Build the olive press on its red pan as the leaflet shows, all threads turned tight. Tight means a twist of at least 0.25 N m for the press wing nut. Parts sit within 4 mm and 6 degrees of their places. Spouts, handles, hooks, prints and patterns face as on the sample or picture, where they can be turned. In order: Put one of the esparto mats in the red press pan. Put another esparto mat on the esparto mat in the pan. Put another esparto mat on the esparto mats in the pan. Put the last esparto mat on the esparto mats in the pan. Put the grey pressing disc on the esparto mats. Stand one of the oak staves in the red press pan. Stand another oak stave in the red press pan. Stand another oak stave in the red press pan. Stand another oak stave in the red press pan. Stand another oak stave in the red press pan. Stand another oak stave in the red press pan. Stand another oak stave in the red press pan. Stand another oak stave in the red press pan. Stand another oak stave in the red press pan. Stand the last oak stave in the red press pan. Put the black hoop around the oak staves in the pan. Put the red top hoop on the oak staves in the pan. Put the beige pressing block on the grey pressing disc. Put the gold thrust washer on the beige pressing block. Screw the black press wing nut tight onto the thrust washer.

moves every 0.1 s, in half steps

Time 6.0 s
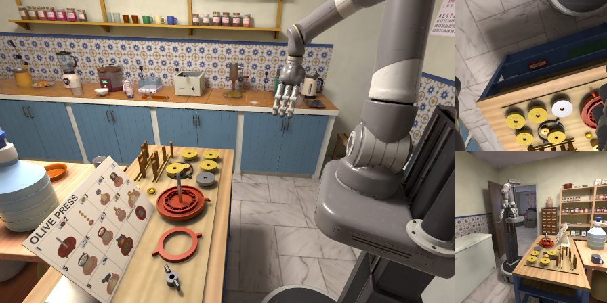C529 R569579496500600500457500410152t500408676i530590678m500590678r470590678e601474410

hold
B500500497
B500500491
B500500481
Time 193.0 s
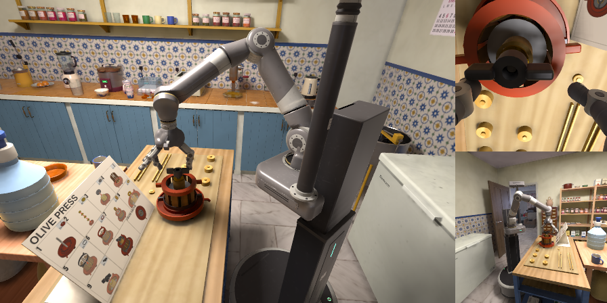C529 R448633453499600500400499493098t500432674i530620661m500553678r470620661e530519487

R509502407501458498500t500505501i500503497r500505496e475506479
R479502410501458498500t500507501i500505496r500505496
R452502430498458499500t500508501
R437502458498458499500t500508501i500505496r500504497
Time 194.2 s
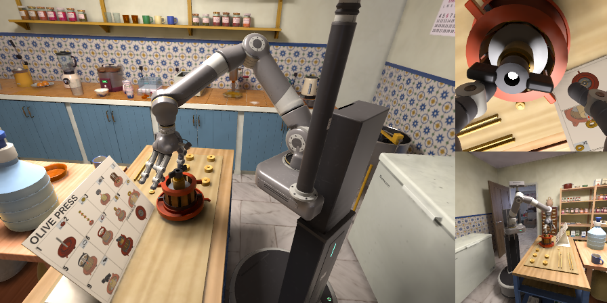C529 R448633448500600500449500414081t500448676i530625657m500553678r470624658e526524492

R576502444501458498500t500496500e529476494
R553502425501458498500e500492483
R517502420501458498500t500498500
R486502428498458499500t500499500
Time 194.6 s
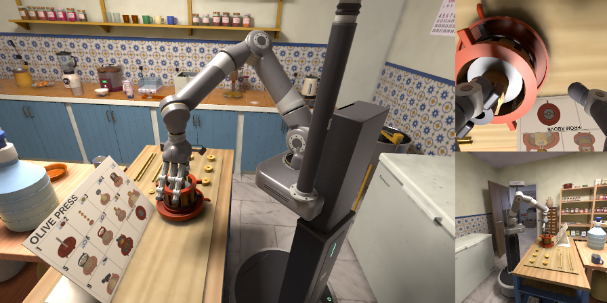C529 R459634431500600501484501401087t500443676i530625657m500553678r470624658e528522489

R460502453498458499500
R445500487500460500500
R443500523500472500500
R452502552500484500500t500501500
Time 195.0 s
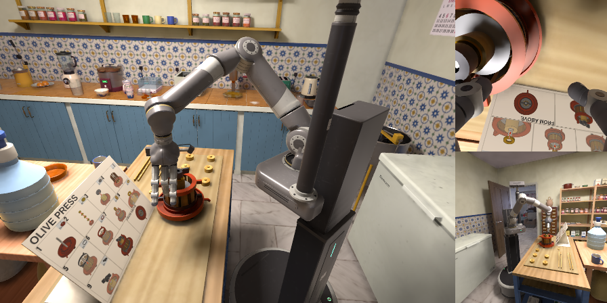C529 R448634431500600501510501400086t500443676i530625657m500553678r470624658e519528487

R478502571
R506502576e532498541
R540500564e549486541
R563500542t500499500
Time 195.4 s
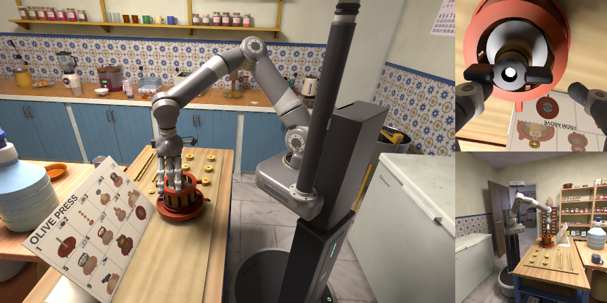C529 R451635445500600500511500401085t500444676i530625657m500553678r470624658e525527495

R574500505
R572500474
R552502446t500499500
R524502428
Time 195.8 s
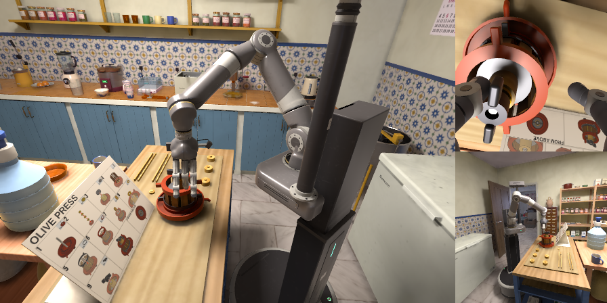C529 R464635438500600501511501401087t500442676i530625657m500553678r470624658e533521494

R488502426
R456500438e442524474
R435502467t500502500
R425502497
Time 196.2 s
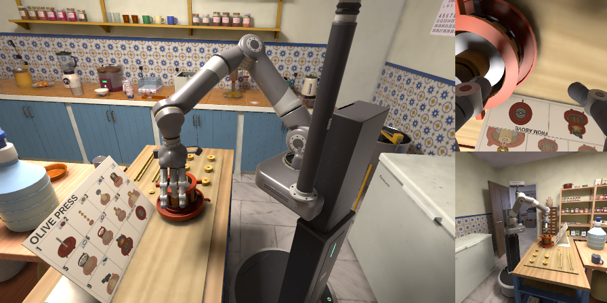C529 R456635427501600501511501401087t500442676i530625657m500553678r470624658e522525488

R433500530t500502500
R453500557
R485502574
R516502576
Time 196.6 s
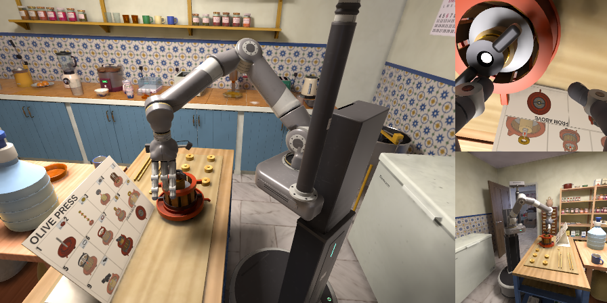C529 R447636440501600500511500401084t500445676i530625657m500553678r470624658e520529491

R547500557e554482538
R568500533
R569500504500500500500t500498500
R560500480
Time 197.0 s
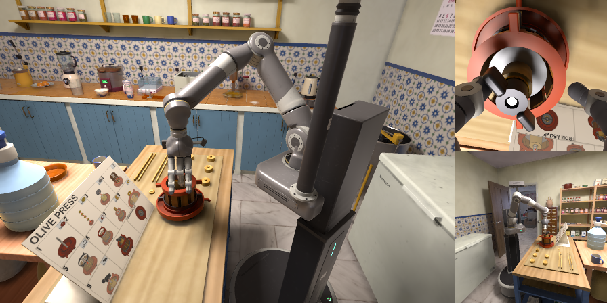C529 R460636445499600500512500401086t500444676i530625657m500553678r470624658e532524496

R540502473
R520502480m500496501
R502500501t500507500i500498502m500490500r500499500
R487502525t500515499i500493506m500478498r500496503
